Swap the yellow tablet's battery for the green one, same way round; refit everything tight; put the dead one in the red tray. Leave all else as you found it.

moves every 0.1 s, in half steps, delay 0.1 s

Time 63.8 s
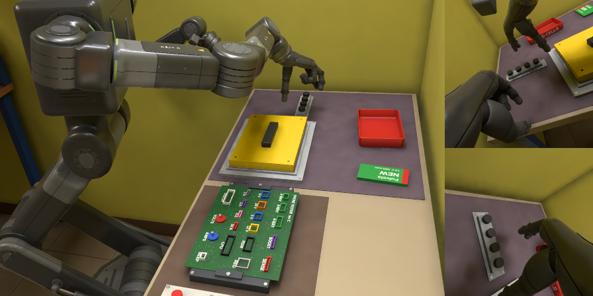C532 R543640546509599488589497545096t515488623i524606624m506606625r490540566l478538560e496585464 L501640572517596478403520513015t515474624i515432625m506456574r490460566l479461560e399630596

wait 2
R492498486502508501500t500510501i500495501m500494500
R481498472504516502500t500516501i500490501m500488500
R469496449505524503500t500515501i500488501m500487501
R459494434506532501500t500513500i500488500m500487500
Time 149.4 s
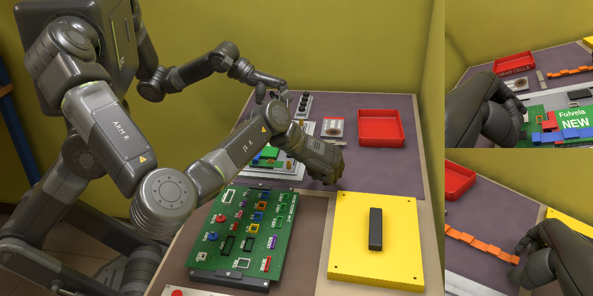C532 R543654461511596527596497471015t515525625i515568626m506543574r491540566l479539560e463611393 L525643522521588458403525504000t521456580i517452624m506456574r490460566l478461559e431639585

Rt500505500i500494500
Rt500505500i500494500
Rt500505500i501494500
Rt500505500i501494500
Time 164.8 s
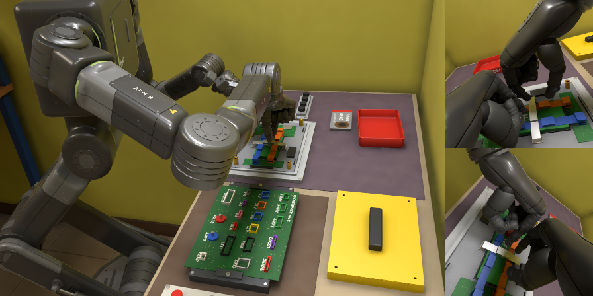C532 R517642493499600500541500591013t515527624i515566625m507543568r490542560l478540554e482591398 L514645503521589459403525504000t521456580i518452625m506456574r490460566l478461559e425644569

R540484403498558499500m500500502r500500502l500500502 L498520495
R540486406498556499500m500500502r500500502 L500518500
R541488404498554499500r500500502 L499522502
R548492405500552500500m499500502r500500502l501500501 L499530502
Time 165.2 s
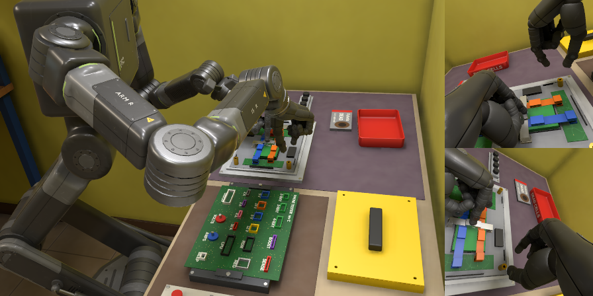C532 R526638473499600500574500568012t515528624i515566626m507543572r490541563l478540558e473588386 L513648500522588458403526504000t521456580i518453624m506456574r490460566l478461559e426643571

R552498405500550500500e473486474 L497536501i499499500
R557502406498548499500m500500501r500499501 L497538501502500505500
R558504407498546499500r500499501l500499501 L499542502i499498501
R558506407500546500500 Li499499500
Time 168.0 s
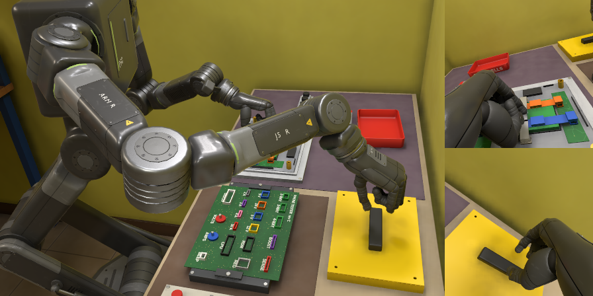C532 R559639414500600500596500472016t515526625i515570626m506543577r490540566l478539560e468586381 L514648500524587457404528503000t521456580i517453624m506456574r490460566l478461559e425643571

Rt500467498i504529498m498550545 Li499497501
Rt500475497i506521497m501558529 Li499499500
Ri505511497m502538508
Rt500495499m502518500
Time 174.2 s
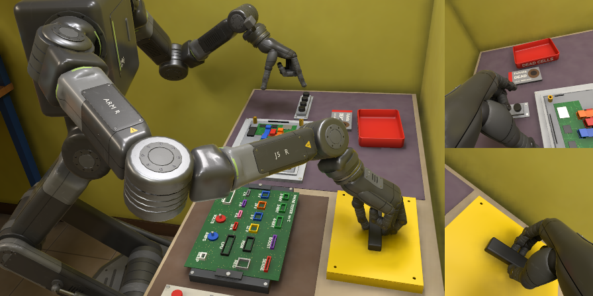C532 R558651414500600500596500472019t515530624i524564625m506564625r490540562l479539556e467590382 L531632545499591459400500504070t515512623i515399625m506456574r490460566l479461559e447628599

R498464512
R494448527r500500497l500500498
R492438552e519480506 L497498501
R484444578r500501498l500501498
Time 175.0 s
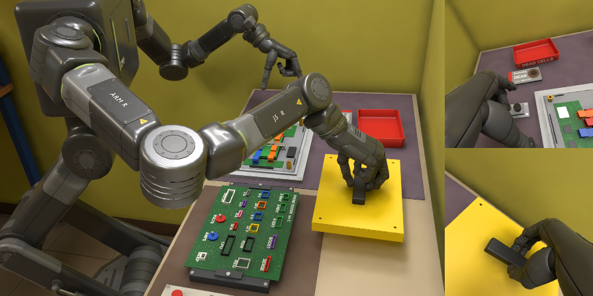C532 R554637435500600500596500472019t515529624i524563625m506563625r491541557l479540552e473588386 L531632545499591459400500504070t515512623i515399625m506456574r490460566l479461559e447628599

R466492616e546512557
R468492617r500501499l500501499e547512565
R468492617e545516573
R464490615e542514578
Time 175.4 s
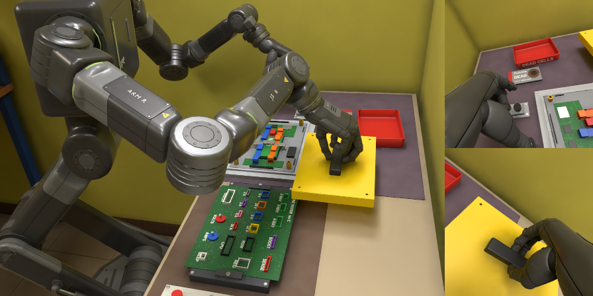C532 R548636458500600500596500472019t515529624i524563625m506563625r490542556l478542551e482591397 L531632545499591459400500504070t515512623i515399625m506456574r490460566l479461559e447628599

R458494605e535516574
R450496596e528516570
R439500585e521518562
R431500576e514518558
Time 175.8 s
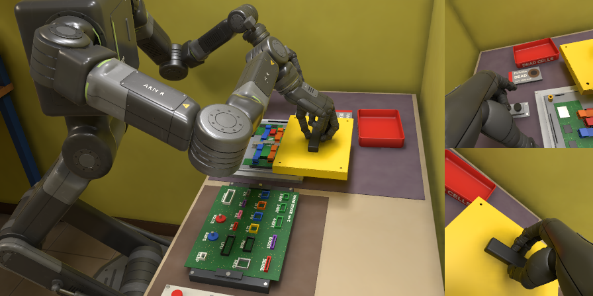C532 R540635480500600500596500472019t515529624i524563625m506563625r490542556l478542551e489594412 L531632545499591459400500504070t515512623i515399625m506456574r490460566l479461559e447628599

R426504571e511522559
R428502568e507520561
R431506567e510512560
R441510557e514496553
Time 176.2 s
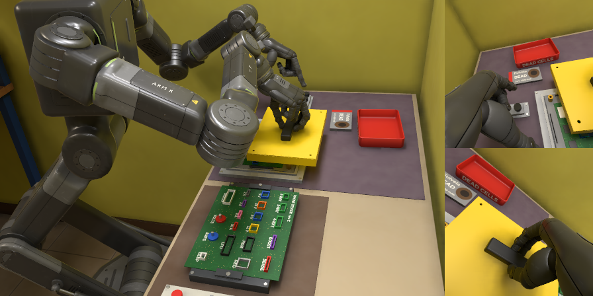C532 R526636495500600500596500472019t515529624i524563625m506563625r490542556l478542551e491598424 L531632545499591459400500504070t515512623i515399625m506456574r490460566l479461559e447628599

R458520539e508500539
R475524520e499508522
R487522507 L497496496502500501500
R495516502 L497498496
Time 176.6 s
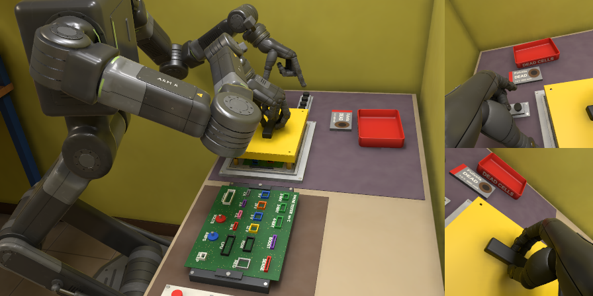C532 R517640504500600500596500472019t515529624i524563625m506563625r490542556l478542551e493599433 L531632545499591459400500504070t515512623i515399625m506456574r490460566l479461559e447628599

hold
hold
hold
hold
hold
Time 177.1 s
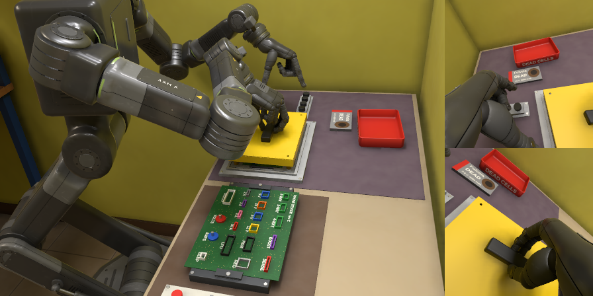C532 R516643505500600500596500472019t515529624i524563625m506563625r490542556l478542551e492600433 L531632545498591459400500504070t515512623i515399625m506456574r490460566l479461559e447628598

R498496495
hold
hold
hold
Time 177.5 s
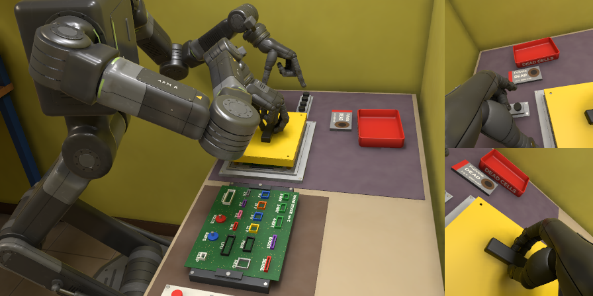C532 R516643504500600500596500472019t515529624i524563625m506563625r490542556l478542551e492600432 L531632545498591459400500504070t515512623i515399625m506456574r490460566l479461559e447628598

hold
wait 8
R498502499
R499508497
R499514497
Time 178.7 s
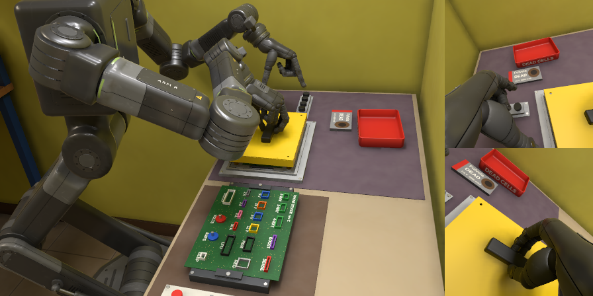C532 R516643504500600500596500472019t515529624i524563625m506563625r490542556l478542551e492600432 L531632545498591459400500504070t515512623i515399625m506456574r490460566l479461559e447628598

R499514497501500498500
R498512499
R498508499
hold
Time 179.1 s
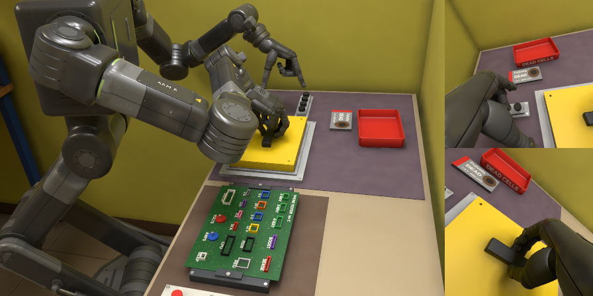C532 R516646504501600500596499472019t515529624i524563625m506563625r490542556l478542551e491602432 L531632545498591459400500504070t515512623i515399625m506456574r490460566l479461559e447628598

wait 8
R498498499t501515495i499492497m500493497r500501500
Rt500506498i499497499m500497499
R498496499t500499500i500501500m500501500r500499500
R499492497t500499500r500499500
R499480497t500499500i500502500m500502500
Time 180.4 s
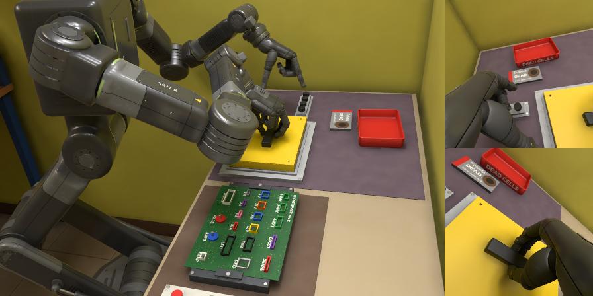C532 R516646504501600500596499472022t515528624i524565625m507565625r490542556l478542551e491602432 L531632545498591459400500504070t515512623i515399625m506456574r490460566l479461559e447628598

R499466497t500498500i500502500m500502500
R498458499t500496500i500505500m500505500e512478502
R498462499t500495500i500506500m500506500r500499504l500499501e517468502
R498474499m500504500l501498505e513474501
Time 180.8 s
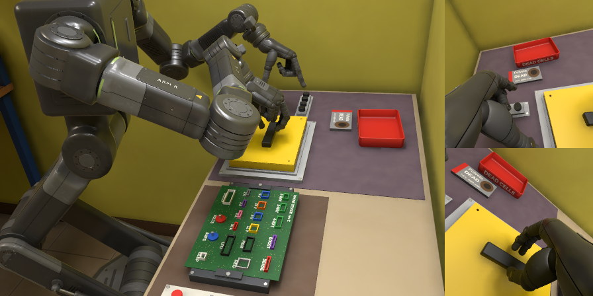C532 R516640504501600500596499472029t515525624i524568625m507569625r490542556l478542551e492600432 L531632545498591459400500504070t515512623i515399625m506456574r490460566l479461559e447628599

Ri500502500r500499507l500498504
Rl501499505
Rr500500504l501499504
R499498497r500500502l501499504
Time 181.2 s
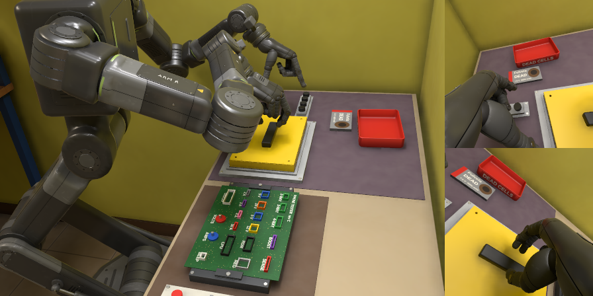C532 R516638504501600500596499472034t515522624i524571625m507571625r490540563l479540557e494596432 L531632545498591459400500504070t515512623i515399625m506456574r490460566l479461559e447628598

Rr500500502l500500502
Rt500499501i500502501m500499499
Rt500491502i498511502m499489492
Rt500479501i495523501m498478477
Rt500472499i493528498m500475459
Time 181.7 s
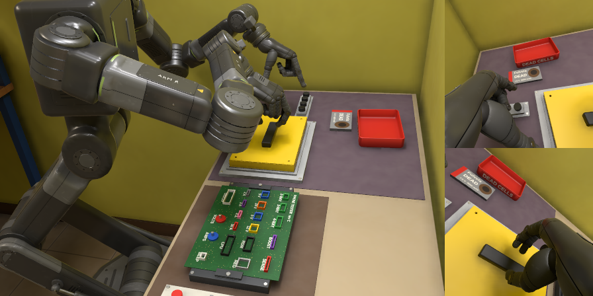C532 R516638504501600500596499472037t515519625i523576627m506567623r490540566l479539559e494596432 L531632545498591459400500504070t515512623i515399625m506456574r490460566l479461559e447628598

Rt501476497i494521496m502485463
Rm501495479
Rm500498493
Rm500500495
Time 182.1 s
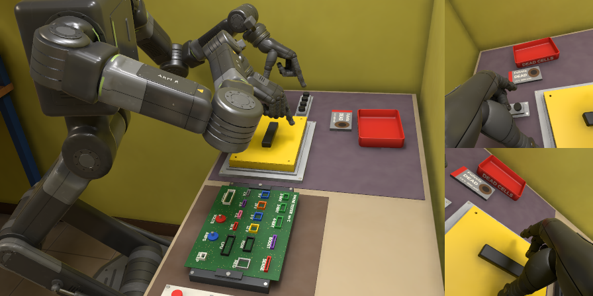C532 R516638504501600500596499472068t515490624i516602625m506543579r490540566l479539559e494596432 L531632545498591459400500504070t515512623i515399625m506456574r490460566l479461559e447628598

Rm500501496
hold
hold
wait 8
Le499514477
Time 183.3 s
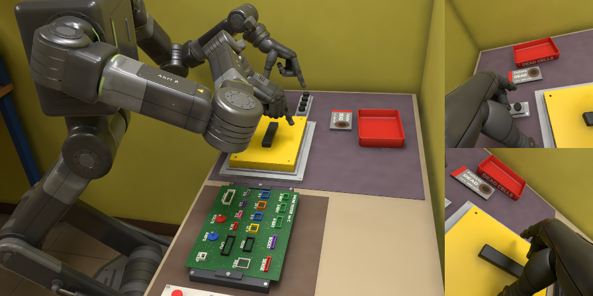C532 R516638504501600500596499472069t516488623i516602625m506543574r490540566l479539559e494596432 L531632545498591459400500504070t515512623i515399625m506456574r490460566l479461559e447628598

Le498530449
L499498497e499538431
Le501536428
Le502532426
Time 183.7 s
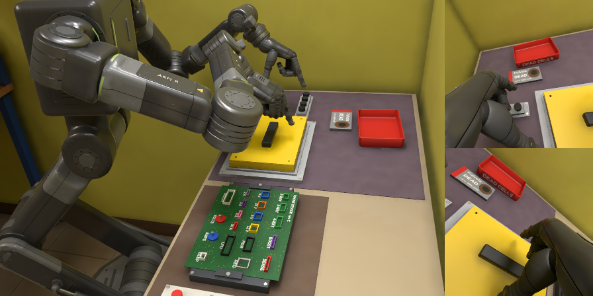C532 R516638504501600500596499472069t516488623i516602625m506543574r490540566l479539559e494596432 L531632545498591459400500504070t515512623i515399625m506456574r490460566l479461559e447632590

Le505526425
Le504516447
L499496497500500500500
L498496499
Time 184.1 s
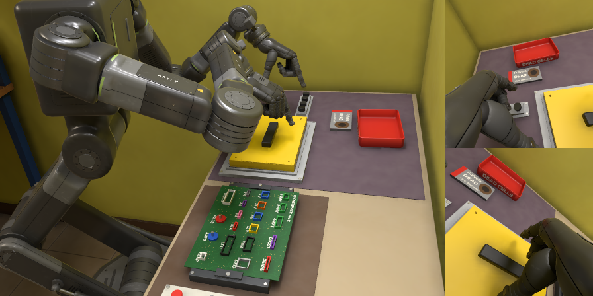C532 R516638504501600500596499472069t516488623i516602625m506543574r490540566l479539559e494596432 L531632545498591459400500504070t515512623i515398625m506456574r490460566l479461559e448638576

hold
hold
hold
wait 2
Rt499510501i499495500 L486502508504502497500t500490501i500505500
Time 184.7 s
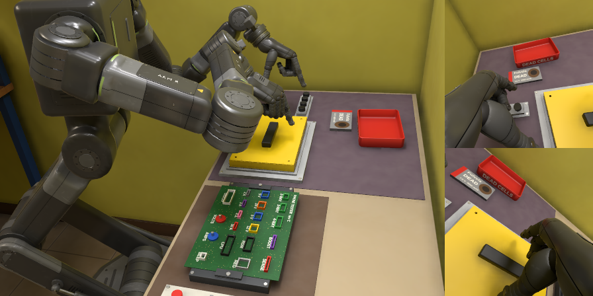C532 R516638504501600500596499472069t516488623i516602625m506543574r490540566l479539559e494596432 L531632545498591459400500504070t515512623i515398625m506456574r490460566l479461559e448638576

R498498499t499516501i499489500e505486498 L470506522506502494500t500484501i500510500
R503498506500496500500t500515501i500490500e511478501 L447510542509504489500t500485501i500509500
R511498513500490500500t500512500i500494499e511474504 L430514557512504486500t500488500i501506499
R522498526500482500500t500513500i500493499e510480510 L420518566516506484500t500487500i500507499
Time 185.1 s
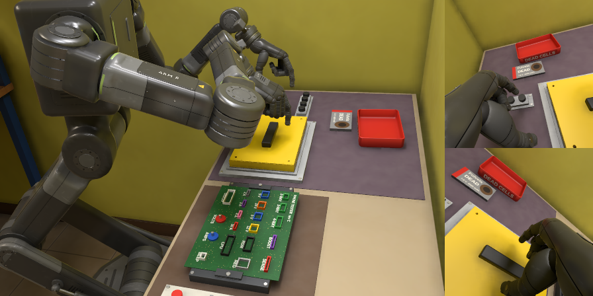C532 R517638505501600500596499474047t515504624i515590626m506543574r490540566l479539559e495594432 L524634551502593463400505506048t515496624i515410626m506456574r490460566l479461559e441639579

R534498537501476498500t500513500i500490500e510480515 L418518569516506484500t500487500i500510500
R538500546501472498500t500511500i500489500 L420518566513506484500t500489500i500511500
R542498548501470498500t500509500i500488500 L424516563513506484500t500491500i500512500
R545500547501470498500t500508500i500488500e501498523 L440514551511506488500t500492500i500512500
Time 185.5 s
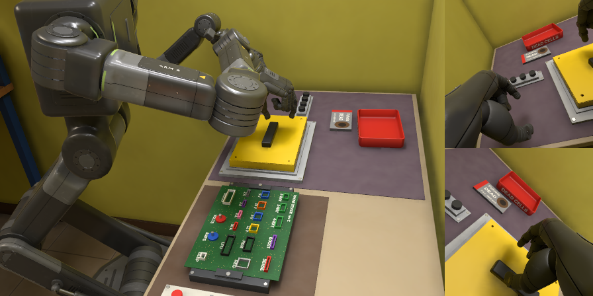C532 R524638513501600500600499490027t515519624i515578626m506543574r490540566l479539559e497590435 L508638566512595473402516511028t515482624i515421626m506456574r490460566l479461559e417639586

R546500548501468498500t500502499i500495499 L459508532509504491500t500499499i500504499r500500499
R546500548501468498500t500499500i500498500 L481504514t500501500i500502500r500500499
R545500550501468498500t500499500i500498500 Lt500501500r500499500
R544502554501470498500t501507499i501491499m500500499r500500499l500500499 Lt500496500i500505500m500500499r500500499
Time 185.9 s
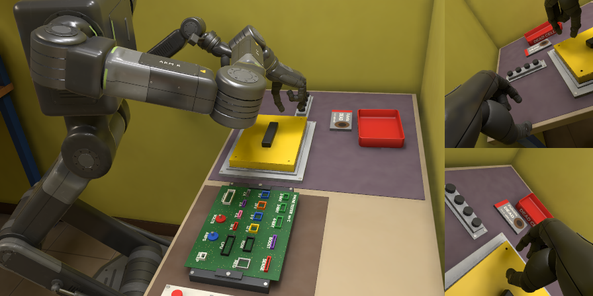C532 R533638524502600500599498513020t515522624i515571625m506543574r490540566l479539559e497589440 L500640572517596477403520514021t515478624i515429625m506457574r490460566l479461559e401635587

R538504560501472498500t500501500i500498500m500501500r500500501l500500501 Lt500499500i500502500m499500500r500500501
R530506569501476498500t500503500i500497500m500501500r499500500l501500500 Lt500498500i500503500m500500501r500500501
R524508577501478498500t499499501i499503501m500500501r500500501l500500501 Lt500494499i500506499m500500499r500500499l500499499
R521510582503480499500e492494576 Lt500499500i500502500m500500501r500500499l500499500
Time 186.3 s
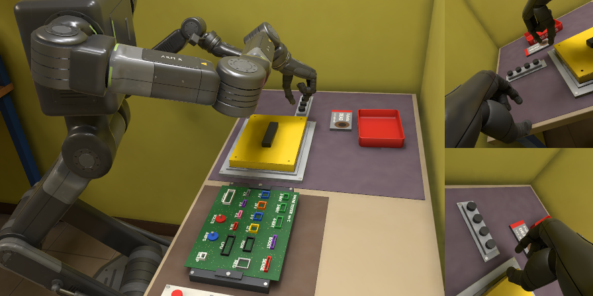C532 R541640537502600500595498531014t515526624i515566625m506544574r490540566l479539560e498588449 L501640572517596477403520514017t515476624i515432626m506457574r490460566l479461559e401635587

R518512579503480499500 Li500498500r500501500
R515518563501484498500 Lm500500501r500500501
R511526547500488500500
R504532525
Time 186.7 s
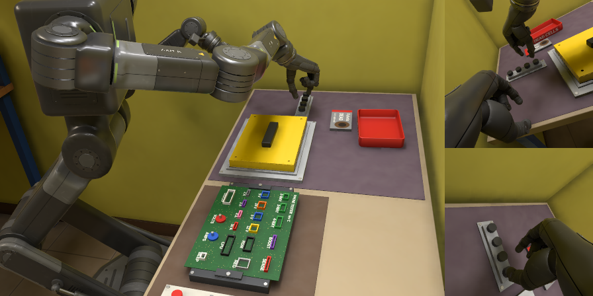C532 R544643552502600501590498543016t515525625i515568626m506544575r490540566l478539560e495587464 L501640572517596477403520514016t515475624i516432625m506457575r490460566l478460559e401635587

R501534510
R500530500
R499524497
R498514499
